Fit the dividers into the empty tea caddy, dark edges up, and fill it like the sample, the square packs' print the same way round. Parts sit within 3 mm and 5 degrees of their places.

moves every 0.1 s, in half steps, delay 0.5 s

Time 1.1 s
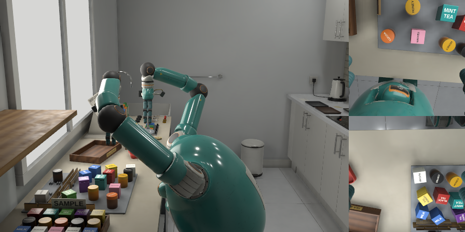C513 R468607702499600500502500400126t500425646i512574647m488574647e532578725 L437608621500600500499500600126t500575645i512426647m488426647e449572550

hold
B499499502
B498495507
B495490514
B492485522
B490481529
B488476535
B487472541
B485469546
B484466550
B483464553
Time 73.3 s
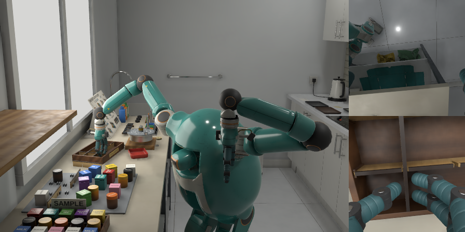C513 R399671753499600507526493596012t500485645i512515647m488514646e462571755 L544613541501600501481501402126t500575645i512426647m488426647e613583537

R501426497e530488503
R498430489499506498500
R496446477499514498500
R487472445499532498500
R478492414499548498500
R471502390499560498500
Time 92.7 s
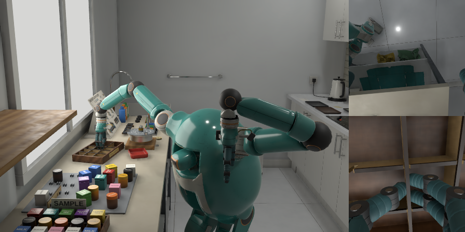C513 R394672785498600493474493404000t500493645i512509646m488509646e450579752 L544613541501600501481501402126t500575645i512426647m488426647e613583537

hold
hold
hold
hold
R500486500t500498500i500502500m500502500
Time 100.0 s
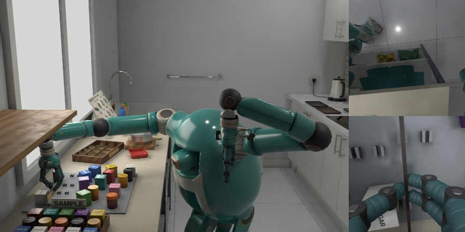C513 R372661622507600500600493500000t500492644i512507646m488507646e412613682 L544613541501600501481501402126t500575645i512426647m488426647e613583536

R519496623500536500500
R521500627500538500500
R520498625500536500500
R520498625500536500500
R519498623500536500500
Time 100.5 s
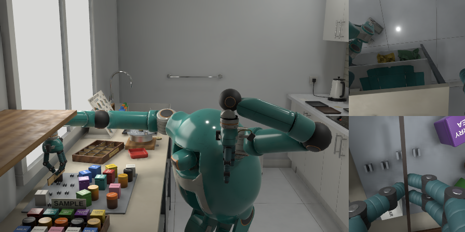C513 R373650633506600499599494487000t500492644i512507646m488507646e411606695 L544613541501600501481501402126t500575645i512426647m488426647e613583536

R519498623500536500500
R520498625500536500500
R519498623500536500500
R520498625500538500500
R519498623500538500500
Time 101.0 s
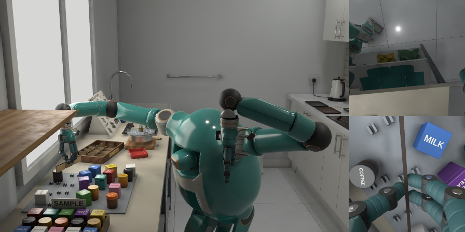C513 R378650667505600496589494455000t500492644i512507646m488507646e421599728 L544613541500600501481501402126t500575645i512426647m488426647e613583537

R517498624500536500500
R517498624500536500500
R520498625500536500500
R520500625500536500500e545476511
R518500626501536502500e537486511
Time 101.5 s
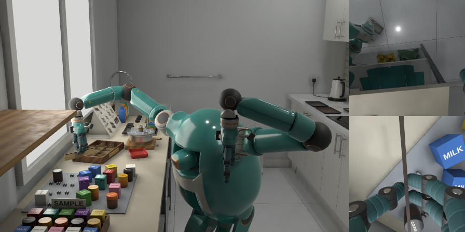C513 R383650701503600494569494428000t500492644i512507646m488507646e442580746 L544613541500600501481501402126t500575645i512426647m488426647e613583536

R519500623501536502500e528492509
R520498625502536499500
R519500623500536500500
R519500623501536502500
R518500626501538502500
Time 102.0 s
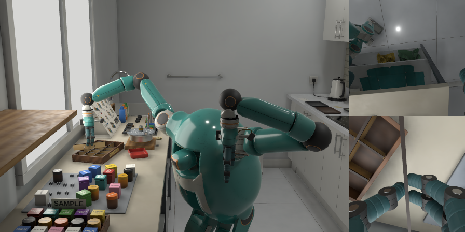C513 R388649731501600493543493410000t500492644i512507646m488507646e458567750 L544613541501600501481501402126t500575645i512426647m488426647e613583536

R519500623500536500500
R519500621500536500500
R515506602503530501500
R510518573503522501500
R505536541500512500500
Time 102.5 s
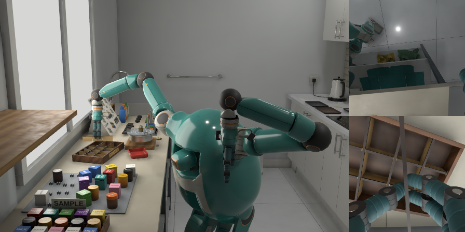C513 R393650768498600493507493400000t500492644i512507646m488507646e462567752 L544613541500600501481501402126t500575645i512426647m488426647e613583536

R501552518
R498554504
R500538500
R500520500
hold
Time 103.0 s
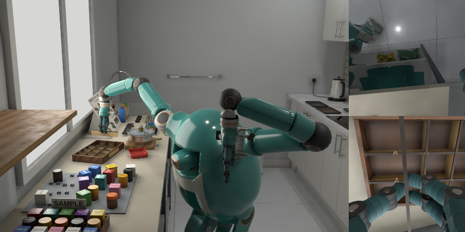C513 R398651797496600494478494403000t500492644i512507646m488507646e456575754 L544613541500600501481501402126t500575645i512426647m488426647e613583536

hold
hold
R500502500504504500500e509496504
R502504499506506499500
R501506497
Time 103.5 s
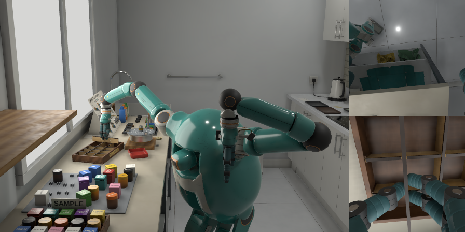C513 R398662799496600494476493403000t500492644i512507646m488507646e453580754 L544613541501600501481501402126t500575645i512426647m488426647e613583536

R500508500501500502500
R500510500
R503506501501500502500
R504504500
R504504500
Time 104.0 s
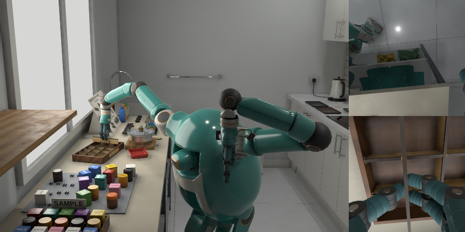C513 R398662799496600496475495403000t500492644i512507646m488507646e454579755 L544613541501600501481501402126t500575645i512426647m488426647e613583536

R502506499499500498500
R497508499497500495500
R497508499499500494500
R497508499500500496500
R498512501
